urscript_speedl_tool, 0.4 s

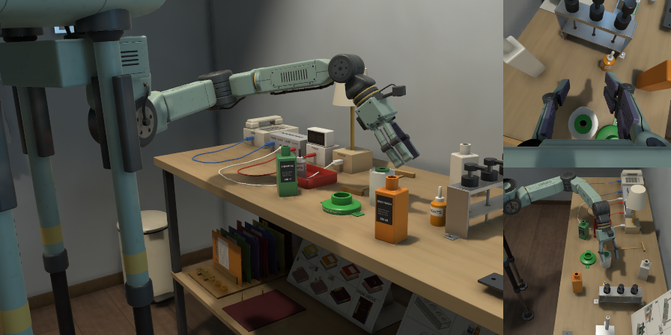R 339 286 1157, 49 78 -39, -59 -3 -80, 59. Camera 1166, -1 25 97, 100 5 0

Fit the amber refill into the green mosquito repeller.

speedl(in_tool([0.079, 0.109, 0.113, -0.25, 0.17, 0.40]), a=5)
rq_move(129)
